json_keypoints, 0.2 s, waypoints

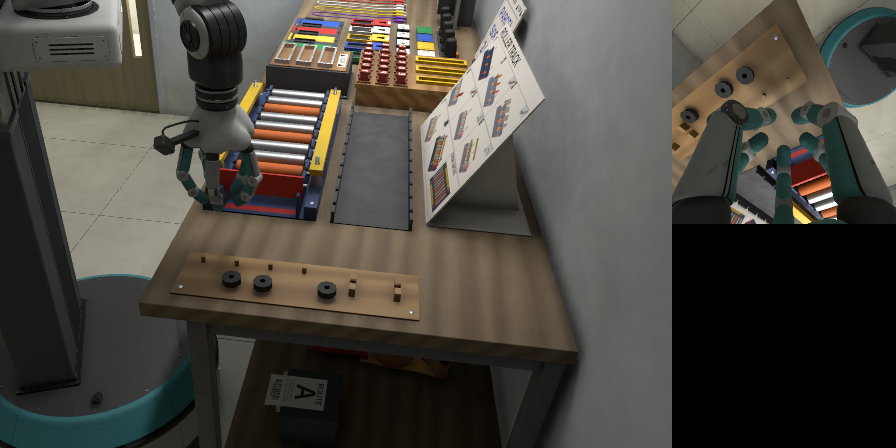R 301 -425 921, 0 0 -100, 32 95 0, 39, tips 0 -28 146, 26 -9 147, 16 22 146, -16 22 146, -26 -9 146. Base. Camera 221 -1242 1425, 26 78 -56, 96 -27 6
{"arm": {"points": [300.8, -424.3, 1040.6, 291.2, -452.5, 920.7, 310.0, -396.6, 920.5], "thumb": [0.0, -27.9, 146.5], "index": [26.1, -8.5, 146.5], "middle": [16.2, 21.9, 146.1], "ring": [-16.3, 22.0, 146.5], "little": [-26.3, -8.6, 146.5]}, "base": [0.0, 0.0, 0.000]}

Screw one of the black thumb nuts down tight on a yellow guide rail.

{"arm": {"points": [320.4, -470.3, 1035.7, 313.0, -499.9, 915.8, 327.2, -441.3, 915.6], "thumb": [0.0, -28.3, 146.5], "index": [27.0, -8.9, 146.6], "middle": [16.3, 22.5, 146.3], "ring": [-17.0, 22.5, 146.7], "little": [-27.1, -8.9, 146.5]}, "base": [0.1, 0.2, 0.000]}
